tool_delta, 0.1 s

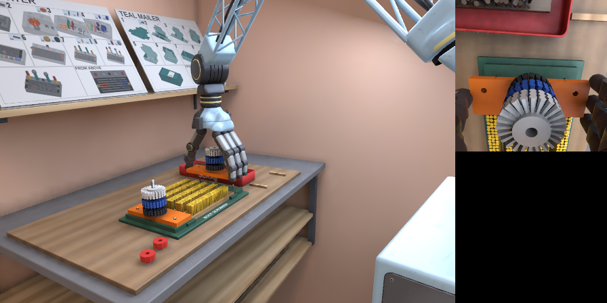R -49 283 966, 0 100 -1, 84 -1 -54, 151, tips 0 -90 176, 30 84 178, 0 85 179, -30 83 179. Camera 376, -1 24 97, 100 2 0

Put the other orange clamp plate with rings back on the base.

R500500505500500500485t500513504i500487503m500495502r500497501
